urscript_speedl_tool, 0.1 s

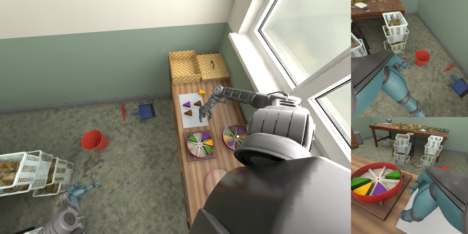R 216 822 366, 13 87 -48, -97 0 -26, 28, tips 15 17 125, 15 76 126, 6 43 74, -10 41 66. L -424 678 -33, 23 81 55, 96 -29 2, 96, tips 15 12 123, 21 -106 124, 4 -106 125, -13 -107 122. Base. Camera 909, 0 90 43, 100 0 0

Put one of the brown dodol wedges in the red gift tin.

speedl(in_tool([-0.120, 0.003, -0.070, -0.58, 0.09, 0.98]), a=5) # right
rq_move(181) # right
set_thumb([0.000, 0.000, 0.000]) # right
set_index([0.000, 0.000, 0.000]) # right
set_middle([0.000, 0.000, 0.000]) # right
set_ring([0.000, 0.000, 0.000]) # right
speedl(in_tool([0.000, 0.000, 0.000, 0.00, 0.00, 0.00]), a=5) # left
rq_move(0) # left
set_thumb([0.000, 0.000, 0.000]) # left
set_index([0.000, 0.000, 0.000]) # left
set_middle([0.000, 0.000, 0.000]) # left
set_ring([0.000, 0.000, 0.000]) # left
set_base([0.000, 0.000, 0.00])
